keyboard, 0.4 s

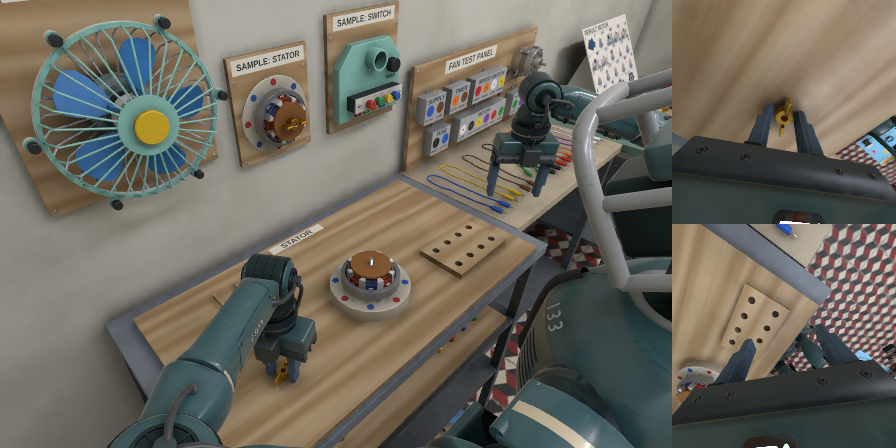R 368 484 777, 0 100 0, 100 0 -5, 84. L -96 614 432, 0 100 0, 94 0 -35, 31. Base. Camera 642, -1 59 81, 100 1 0

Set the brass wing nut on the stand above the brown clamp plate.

L> x31
